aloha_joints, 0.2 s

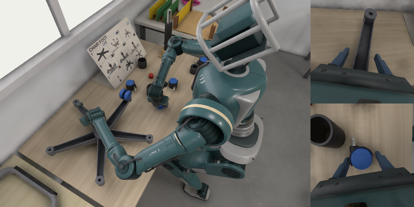R joints 77 7 -107 101 73 -98 -1, 341 -41 31, 5 -38 -92, -99 -15 0, 76. L joints 49 42 -56 81 -129 49 15, 637 245 63, 62 -21 -76, -32 -95 1, 76. Torso joints 230. Base. Camera 38 607 955, 28 -54 -79, -89 -46 0
[0.857, 0.730, -0.972, 1.405, -2.246, 0.860, 0.265, 0.69, 1.336, 0.125, -1.866, 1.757, 1.269, -1.705, -0.013, 0.69, 0.230, 0.000, 0.000, 0.000]

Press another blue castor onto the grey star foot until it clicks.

[0.845, 0.722, -0.975, 1.388, -2.256, 0.839, 0.261, 0.69, 1.323, 0.130, -1.882, 1.750, 1.249, -1.688, -0.025, 0.69, 0.230, 0.000, 0.000, 0.000]
